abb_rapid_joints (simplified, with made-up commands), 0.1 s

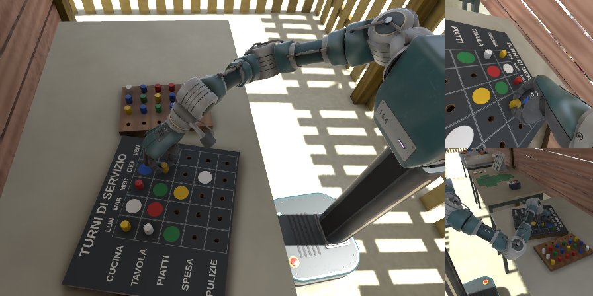R joints 48 33 -48 97 39 -74 29, 613 -87 58, 0 0 -100, 96 29 0, 12, tips 15 32 124, 23 61 125, 6 59 125, -10 43 56, -22 42 51. Torso joints 658. Base. Camera 574 315 715, -16 -55 -82, -98 18 7
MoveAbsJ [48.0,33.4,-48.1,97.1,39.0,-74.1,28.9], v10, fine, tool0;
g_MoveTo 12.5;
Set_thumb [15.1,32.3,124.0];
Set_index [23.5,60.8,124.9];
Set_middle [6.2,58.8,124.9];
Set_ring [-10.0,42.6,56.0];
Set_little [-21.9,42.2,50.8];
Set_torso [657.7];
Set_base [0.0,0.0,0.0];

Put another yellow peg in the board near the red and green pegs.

MoveAbsJ [47.5,33.4,-48.3,96.8,38.5,-73.4,28.9], v40, fine, tool0;
g_MoveTo 0.0;
Set_thumb [16.1,42.2,121.3];
Set_index [22.5,53.8,122.9];
Set_middle [6.4,56.8,124.0];
Set_ring [-10.1,42.8,55.8];
Set_little [-21.3,41.3,51.5];
